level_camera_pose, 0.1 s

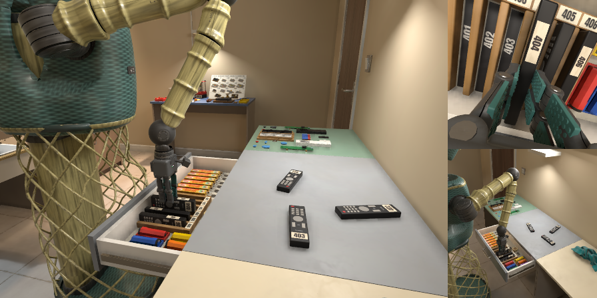R -202 448 844, 1 100 1, -25 1 -97, 20. Base. Camera 1214, 0 31 95, 100 1 0
R449612461501600501475501403020 B500500500

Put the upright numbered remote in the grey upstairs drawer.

R449613461501600501475501403011
